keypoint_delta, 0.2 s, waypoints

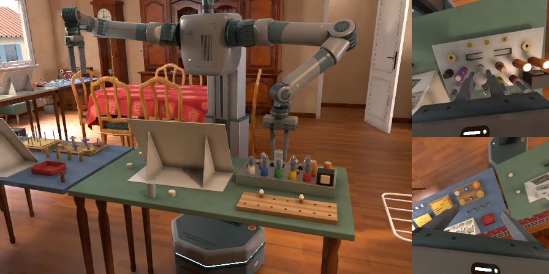R -632 158 1681, 0 100 0, 64 0 -77, 128. L 287 482 1290, 0 100 0, 92 0 -39, 36. Base. Camera 1394, -1 29 96, 100 2 0

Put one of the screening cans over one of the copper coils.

R500500500500500500500500500 L500511501491500502510500495 B500500500
